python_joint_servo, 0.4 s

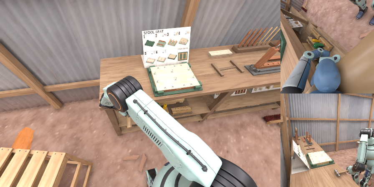R joints -34 73 72 -39 68 -29, 447 158 739, -6 -70 -71, -5 72 -70, 25, tips 0 -1 136, -15 -10 77, 37 -22 56. Torso joints 309. Base. Head -10 54. Camera 42 198 1551, 57 -10 -81, -17 -99 0
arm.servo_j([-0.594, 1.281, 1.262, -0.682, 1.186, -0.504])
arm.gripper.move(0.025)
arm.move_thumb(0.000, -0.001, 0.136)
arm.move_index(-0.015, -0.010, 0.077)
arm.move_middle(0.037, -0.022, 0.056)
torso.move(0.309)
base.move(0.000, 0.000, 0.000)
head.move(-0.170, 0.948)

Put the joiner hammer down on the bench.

arm.servo_j([-0.595, 1.296, 1.260, -0.694, 1.166, -0.480])
arm.gripper.move(0.010)
arm.move_thumb(0.000, 0.000, 0.136)
arm.move_index(0.015, 0.014, 0.021)
arm.move_middle(-0.020, 0.008, 0.019)
